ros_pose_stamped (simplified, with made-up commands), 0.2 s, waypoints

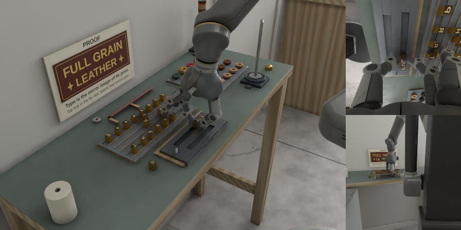R 432 319 42, 14 4 -99, 95 26 14, 11, tips 0 -18 175, 30 95 176, 0 16 178, -30 94 176. Base. Camera -170 885 631, 64 -51 -57, -64 -77 -3
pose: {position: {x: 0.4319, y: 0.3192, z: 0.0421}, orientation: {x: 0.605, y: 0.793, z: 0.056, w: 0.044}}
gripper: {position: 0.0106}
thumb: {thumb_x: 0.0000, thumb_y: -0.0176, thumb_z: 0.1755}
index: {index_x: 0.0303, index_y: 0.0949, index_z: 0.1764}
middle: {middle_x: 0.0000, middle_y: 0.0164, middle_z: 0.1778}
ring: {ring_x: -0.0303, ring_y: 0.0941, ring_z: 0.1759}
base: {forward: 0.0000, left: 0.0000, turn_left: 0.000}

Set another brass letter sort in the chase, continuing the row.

pose: {position: {x: 0.4317, y: 0.3188, z: 0.0415}, orientation: {x: 0.605, y: 0.793, z: 0.056, w: 0.044}}
gripper: {position: 0.0000}
thumb: {thumb_x: 0.0000, thumb_y: -0.0131, thumb_z: 0.1745}
index: {index_x: 0.0303, index_y: 0.0949, index_z: 0.1756}
middle: {middle_x: 0.0000, middle_y: 0.0089, middle_z: 0.1753}
ring: {ring_x: -0.0303, ring_y: 0.0943, ring_z: 0.1758}
